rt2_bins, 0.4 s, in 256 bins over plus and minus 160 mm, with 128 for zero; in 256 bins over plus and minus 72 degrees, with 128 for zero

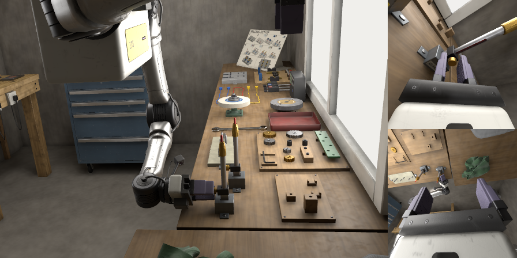R 424 -146 488, 0 0 -100, 0 -100 0, 94. L 242 -14 59, 100 -3 0, -2 -65 76, 24. Camera 327 -931 555, -12 94 -33, 99 10 -7

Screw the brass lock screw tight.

0 128 128 128 128 128 128 0 128 128 128 96 129 128 230
